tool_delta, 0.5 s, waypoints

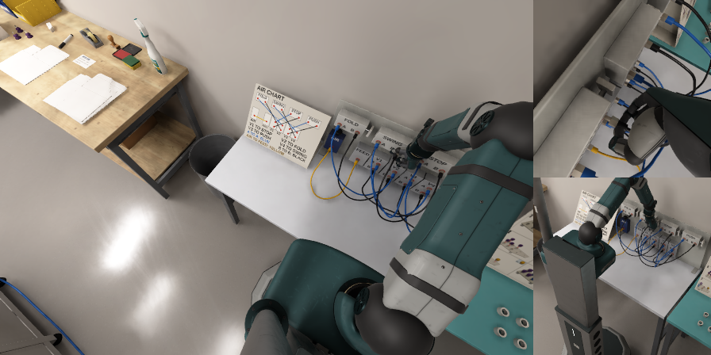R 497 771 468, -35 76 54, 64 62 -45, 2, tips 19 34 106, 18 58 108, 7 45 62. Base. Camera 1846, 0 90 44, 100 0 0

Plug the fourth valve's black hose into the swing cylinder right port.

R508499502500500500498t500511494i502489494m500500500 B500500500
